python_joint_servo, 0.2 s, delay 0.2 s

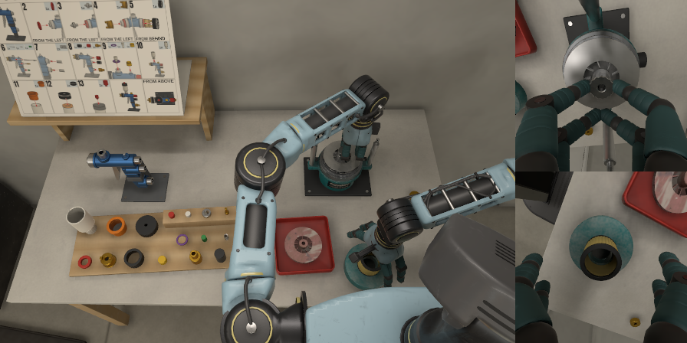R joints 100 23 -108 131 88 -73 76, 280 -34 105, 0 0 -100, 87 50 0, 112, tips 18 -73 127, 19 72 128, -19 72 128, -19 -72 128. L joints 93 5 -97 59 -84 86 46, 550 4 147, 0 0 -100, 99 -14 0, 20, tips 19 18 131, 19 -18 131, -19 -5 127, -19 5 127. Torso joints 650. Base. Camera -10 200 1032, 49 5 -87, 2 -100 -4
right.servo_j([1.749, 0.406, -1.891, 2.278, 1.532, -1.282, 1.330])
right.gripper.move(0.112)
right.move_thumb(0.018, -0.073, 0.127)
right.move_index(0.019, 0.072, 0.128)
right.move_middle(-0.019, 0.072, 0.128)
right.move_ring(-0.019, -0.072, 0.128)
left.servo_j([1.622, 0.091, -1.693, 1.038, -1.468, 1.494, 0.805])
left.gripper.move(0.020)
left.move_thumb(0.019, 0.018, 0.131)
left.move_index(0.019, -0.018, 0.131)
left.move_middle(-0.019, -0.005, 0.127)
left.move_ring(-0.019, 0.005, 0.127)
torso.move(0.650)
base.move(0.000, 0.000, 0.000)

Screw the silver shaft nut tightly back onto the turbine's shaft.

right.move_index(0.019, 0.073, 0.127)
right.move_middle(-0.019, 0.072, 0.127)
left.servo_j([1.616, 0.179, -1.673, 1.192, -1.499, 1.501, -0.223])
left.gripper.move(0.005)
left.move_thumb(0.019, 0.000, 0.123)
left.move_index(0.018, 0.012, 0.115)
left.move_middle(-0.019, 0.010, 0.118)
left.move_ring(-0.019, -0.010, 0.118)
